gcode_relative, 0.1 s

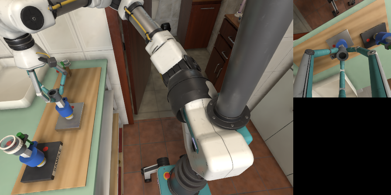R 529 -245 1033, 5 2 -100, 86 52 5, 28, tips 0 -19 197, 17 11 198, -19 11 198. Base. Camera 236 169 1458, -7 -64 -77, -99 13 -1

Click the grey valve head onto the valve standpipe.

G91 G1 X0.0 Y0.2 Z-1.1 A0.0 B0.0 C0.0 S44.2
M100 (thumb) 0.0 1.8 -2.0
M100 (index) 0.5 -0.9 1.5
M100 (middle) -0.9 0.1 -0.2
